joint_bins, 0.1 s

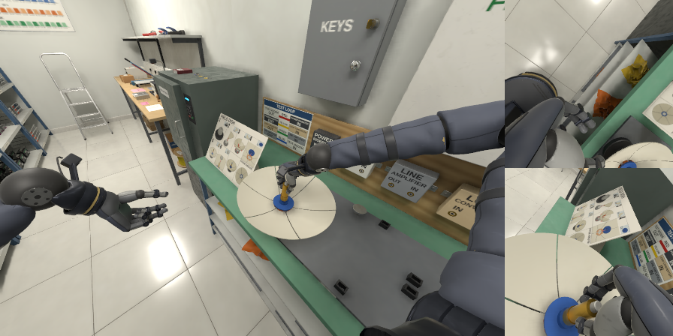R joints -43 127 28 119 63 -37 69, 526 -276 1035, 1 -1 -100, 99 11 1, 17, tips 15 28 124, 24 60 125, 6 59 125, -10 43 56, -22 41 51. L joints 63 56 -52 117 -90 75 -25, 506 121 1112, 24 -92 -31, -6 -33 94, 41, tips 15 -19 125, 23 -75 126, 7 -75 125, -10 -40 66, -21 -39 60. Torso joints 745. Base. Camera 133 -26 1470, 76 -24 -61, -30 -95 0

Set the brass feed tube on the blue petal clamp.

124 129 135 130 121 112 152 5 128 128 128 128 128 128 128 128 128 128 128 128 128 128 128 128 128 128 128 128 128 128 110 128 128 128 128 128 128 128 128 128 128 128 128 128 128 128 128 128 128 128
